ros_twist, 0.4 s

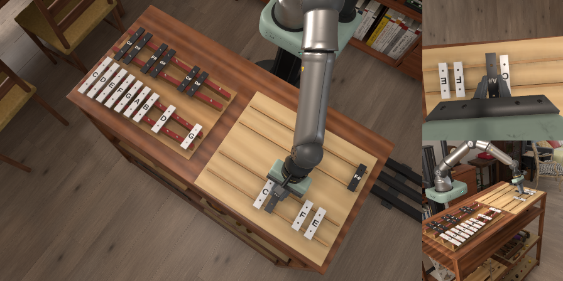R 650 312 928, 34 2 -94, 4 -100 0, 22. Base. Camera 904 278 1942, -26 -21 -94, -59 81 -2

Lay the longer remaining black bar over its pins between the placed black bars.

twist: {linear: {x: -0.061, y: -0.195, z: 0.057}, angular: {x: 0.00, y: 0.00, z: 0.00}}
gripper: {position: 0.013}
cmd_vel: {linear: {x: 0.000, y: 0.000}, angular: {z: 0.000}}
